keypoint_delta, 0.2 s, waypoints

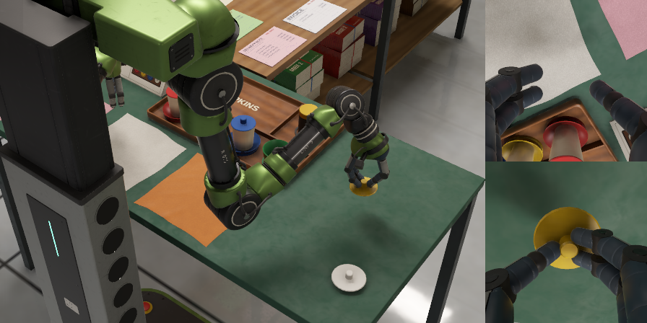R 295 1272 1319, 0 100 -1, -93 1 37, 8, tips 0 -13 144, 12 13 146, -12 12 146. L -368 1265 1661, -1 100 0, -29 0 96, 44, tips 0 31 146, 12 -30 147, -12 -30 147. Base. Camera 2168, 0 67 74, 100 1 0

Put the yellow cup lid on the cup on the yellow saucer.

R451491535491500506505499496t500506498i500495498m500496498 L500500500499500504502500496t500500500i500500500m500500500 B500500500
